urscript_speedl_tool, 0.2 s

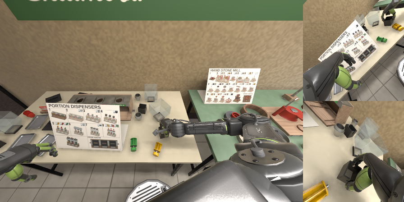R 84 625 344, 0 100 0, -23 0 97, 65, tips 15 7 124, 24 87 125, 7 87 125, -10 40 66, -21 39 59. L -393 422 97, 0 100 0, -23 0 -97, 59, tips 15 -10 125, 24 -84 125, 6 -84 126, -10 -40 66, -22 -39 60. Base. Head -21 45. Camera 675, 0 70 71, 100 0 0

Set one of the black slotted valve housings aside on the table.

speedl(in_tool([-0.002, 0.002, 0.017, 0.00, 0.00, 0.00]), a=5) # right
rq_move(104) # right
set_thumb([0.000, 0.010, 0.000]) # right
set_index([0.000, -0.012, 0.000]) # right
set_middle([0.000, -0.012, 0.000]) # right
set_ring([0.000, 0.000, 0.000]) # right
set_little([0.000, 0.000, 0.000]) # right
speedl(in_tool([0.000, 0.000, 0.000, 0.00, 0.00, 0.00]), a=5) # left
rq_move(99) # left
set_thumb([0.000, 0.000, 0.000]) # left
set_index([0.000, 0.000, 0.000]) # left
set_middle([0.000, 0.000, 0.000]) # left
set_ring([0.000, 0.000, 0.000]) # left
set_little([0.000, 0.000, 0.000]) # left
set_base([0.000, 0.000, 0.00])
set_head([0.00, 0.00])
